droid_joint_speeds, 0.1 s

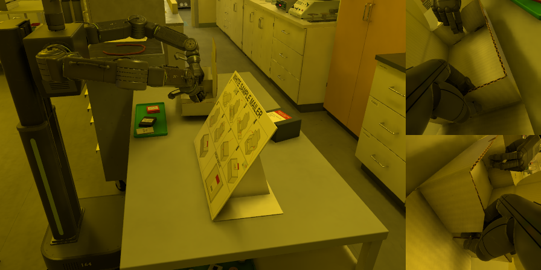R joints 93 37 -111 95 77 -26 -22, 587 -71 32, 45 -8 -89, 17 99 0, 0, tips 10 32 103, 19 40 105, 5 42 104, -8 36 47, -18 35 43. L joints 92 36 -111 68 136 -56 -64, 581 158 34, -8 0 -100, -18 98 2, 0, tips 10 -35 103, 19 -41 105, 5 -45 105, -9 -36 47, -18 -35 42. Torso joints 694. Base. Camera 404 -1365 621, 12 86 -49, 99 -15 -2

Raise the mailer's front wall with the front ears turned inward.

[0.00, 0.00, 0.00, 0.00, 0.00, 0.00, 0.00, 1.00, -0.063, -0.190, 0.130, 0.035, 0.101, 0.065, 0.009, 0.075, 0.046, 0.000, 0.000, 0.000, 0.000, 0.000, 0.000, 0.00, 0.00, 0.00, 0.00, 0.00, 0.00, 0.00, 1.00, 0.000, 0.000, 0.000, 0.000, 0.000, 0.000, 0.000, 0.000, 0.000, 0.000, 0.000, 0.000, 0.000, 0.000, 0.000, 0.000, 0.000, 0.000, 0.00]
